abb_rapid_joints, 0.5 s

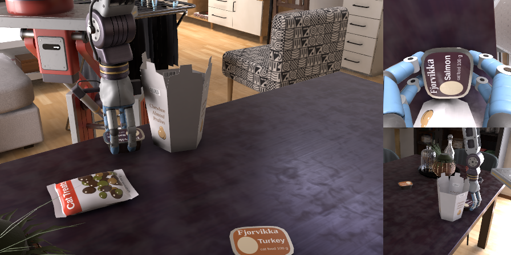R joints -52 60 136 0 -16 -156, 386 258 23, 1 0 -100, -88 -47 -1, 56, tips 18 -37 147, 18 35 146, -18 37 147, -18 -36 147. Torso joints 557. Base. Camera 1183 566 451, -89 -16 -43, -18 98 0
MoveAbsJ [-52.3,59.7,135.8,0.4,-15.9,-156.3], vmax, fine, tool0;
g_MoveTo 55.8;
Set_thumb [18.5,-37.2,146.6];
Set_index [18.4,34.7,146.5];
Set_middle [-18.4,36.6,146.7];
Set_ring [-18.4,-36.2,146.6];
Set_torso [556.8];
Set_base [0.0,0.0,0.0];

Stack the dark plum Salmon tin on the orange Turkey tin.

MoveAbsJ [-49.2,52.8,135.1,0.6,-8.2,-159.7], vmax, fine, tool0;
g_MoveTo 40.2;
Set_thumb [18.4,-31.2,146.1];
Set_index [18.4,25.2,144.5];
Set_middle [-18.4,25.1,144.9];
Set_ring [-18.4,-25.0,144.9];
